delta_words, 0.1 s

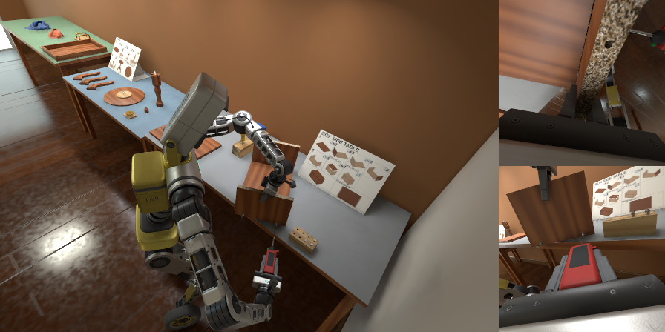R 189 1025 555, 21 -1 98, 98 0 -21, 42. L 147 884 784, -27 96 6, -24 0 -97, 18. Base. Camera 1780, 6 66 75, 100 -9 0

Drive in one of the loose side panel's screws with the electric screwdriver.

R up 1 tipaway 0 close 10 L left 5 up 3 away 1 tipaway 0 close 18 B500500500
